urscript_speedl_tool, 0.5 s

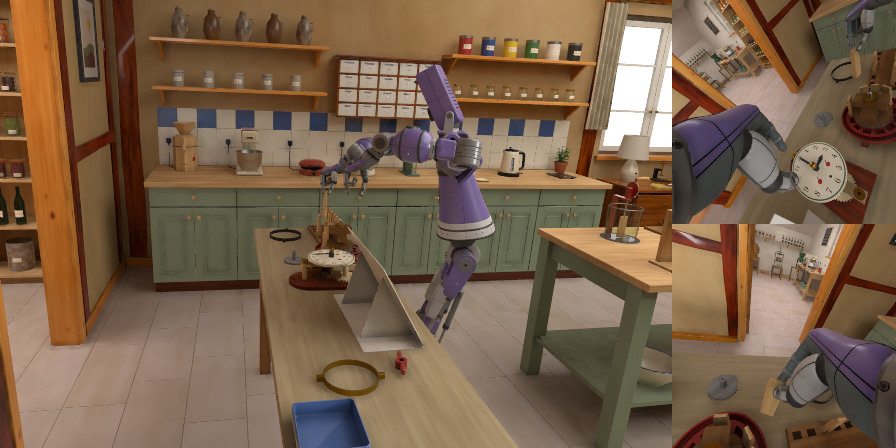R -22 496 2268, -13 94 -32, -97 -5 22, 0, tips 15 36 124, 16 55 125, 7 45 63, -10 44 55. L 88 406 1872, 0 100 0, 91 0 -41, 21, tips 15 -22 124, 15 -72 125, 6 -43 74, -10 -40 66. Base. Camera 779, 1 27 96, 100 -5 0

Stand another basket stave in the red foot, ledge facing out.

speedl(in_tool([0.031, -0.008, 0.011, -0.02, 0.00, 0.04]), a=5) # right
rq_move(255) # right
set_thumb([0.000, 0.000, 0.000]) # right
set_index([0.000, 0.000, 0.000]) # right
set_middle([0.000, 0.000, 0.000]) # right
set_ring([0.000, 0.000, 0.000]) # right
speedl(in_tool([0.000, 0.000, 0.000, 0.00, 0.00, 0.00]), a=5) # left
rq_move(198) # left
set_thumb([0.000, 0.000, 0.000]) # left
set_index([0.000, 0.000, 0.000]) # left
set_middle([0.000, 0.000, 0.000]) # left
set_ring([0.000, 0.000, 0.000]) # left
set_base([0.000, 0.001, 0.000])
